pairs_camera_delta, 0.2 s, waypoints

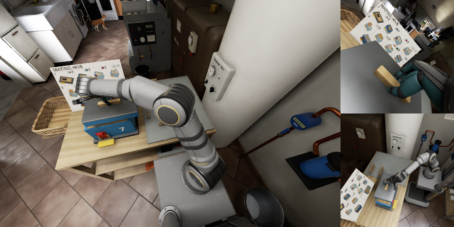R -315 -61 607, 0 57 82, -25 -79 56, 15, tips 13 23 104, 18 50 106, 4 51 105. Base. Camera 695, 0 -58 -82

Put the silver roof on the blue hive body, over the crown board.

position x=-34 y=+19 z=-2 rotation rx=+0.1 ry=-0.3 rz=+0.1 grip=-15 thumb thumb_x=+2 thumb_y=+20 thumb_z=-7 index index_x=-1 index_y=-14 index_z=-5 middle middle_x=+0 middle_y=-6 middle_z=-3 | base forward=+0 left=+0 turn_left=+0.0
